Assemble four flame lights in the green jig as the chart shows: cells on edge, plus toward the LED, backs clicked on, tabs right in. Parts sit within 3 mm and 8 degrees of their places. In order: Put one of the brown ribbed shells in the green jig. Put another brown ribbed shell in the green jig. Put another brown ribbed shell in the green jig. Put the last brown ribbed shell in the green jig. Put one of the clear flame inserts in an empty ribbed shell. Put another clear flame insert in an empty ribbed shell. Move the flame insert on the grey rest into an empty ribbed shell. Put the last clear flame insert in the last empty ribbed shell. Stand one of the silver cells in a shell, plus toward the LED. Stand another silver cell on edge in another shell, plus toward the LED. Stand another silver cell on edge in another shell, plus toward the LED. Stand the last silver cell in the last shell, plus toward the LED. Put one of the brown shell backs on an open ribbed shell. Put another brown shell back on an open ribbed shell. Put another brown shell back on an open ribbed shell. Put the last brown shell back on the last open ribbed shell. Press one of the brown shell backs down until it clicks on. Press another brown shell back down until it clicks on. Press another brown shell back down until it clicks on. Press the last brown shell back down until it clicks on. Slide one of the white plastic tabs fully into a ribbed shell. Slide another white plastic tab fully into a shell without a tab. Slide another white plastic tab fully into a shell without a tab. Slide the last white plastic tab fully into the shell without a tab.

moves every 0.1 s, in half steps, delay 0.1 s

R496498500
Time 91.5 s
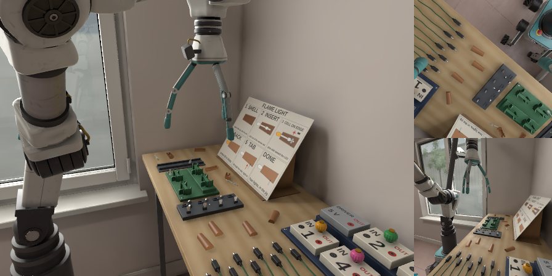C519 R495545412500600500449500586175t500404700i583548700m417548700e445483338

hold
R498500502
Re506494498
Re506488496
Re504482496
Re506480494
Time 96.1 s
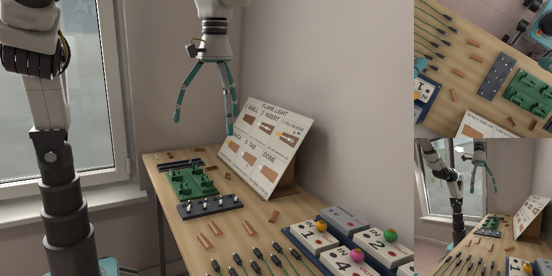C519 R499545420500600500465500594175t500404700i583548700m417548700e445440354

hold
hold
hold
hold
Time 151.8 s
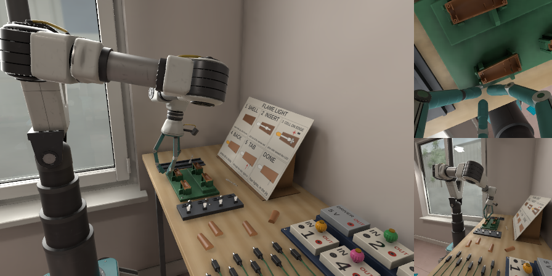C519 R457614490484598487449481416011t500491698i511507700m488507699e493520414

R486490502t500493502
R484476500t500492502
R478466501t500494502
R474464501t500501500e502478504
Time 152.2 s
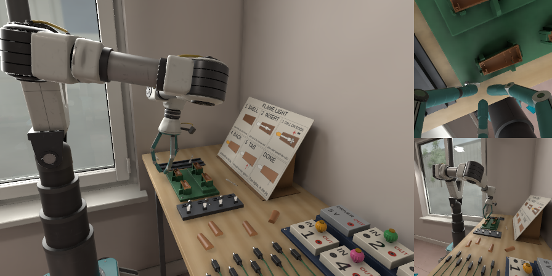C519 R454612490484598487449481416016t500483700i511507700m488507699e493519415

R478474501t500503499
Rt500503499
hold
Rt500501500
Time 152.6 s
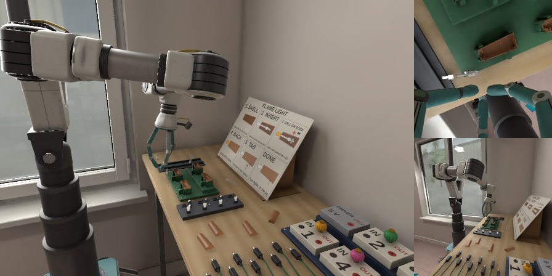C519 R451608490484598487449480416014t500486700i511507700m488507699e493516416

hold
R501498504500502500500t500503500i497498500m502499501
R508500513500512498500t500505500i496497500m503498501
R515500524501524496500m504498500
R527500541503540492500t500503499i496498498m504497498
R537500554503554492500t500501500i499500500m502499500
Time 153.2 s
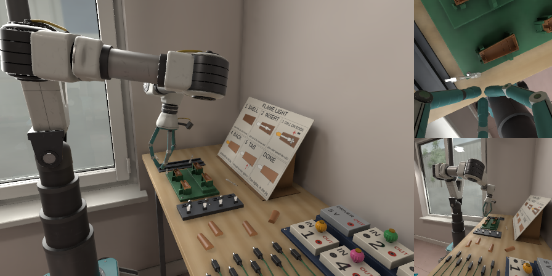C519 R453608492484598488444481419006t500491700i508504700m491505700e493517416

R544500563505562491500
R549502566505568491500
R549502568505568491500
R549500568505570493500e496508519
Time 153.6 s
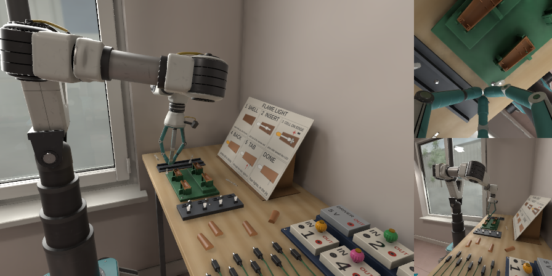C519 R460609502486599496419486443004t500492700i507504700m493504700e493518419

R549500566507570495500e496508519
R547502567508570497500
R545502565508566499500
R544502563508564501500
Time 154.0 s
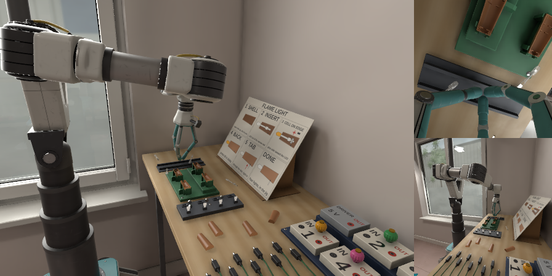C519 R469609515489599504402490481004t500492700i507504700m493504700e492520423

R537500552506552501500
R527500539506540501500
R515498524504524499500
hold
